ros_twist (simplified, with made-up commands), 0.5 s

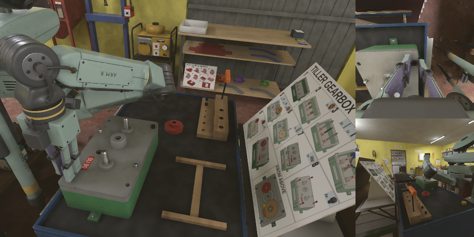R 354 -316 104, -1 0 -100, -96 28 1, 19. Base. Camera 558 -651 480, 9 81 -58, 100 -7 6

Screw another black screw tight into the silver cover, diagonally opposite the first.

twist: {linear: {x: 0.001, y: -0.002, z: -0.001}, angular: {x: -0.01, y: -0.01, z: 1.98}}
gripper: {position: 0.019}
cmd_vel: {linear: {x: 0.000, y: 0.000}, angular: {z: 0.000}}
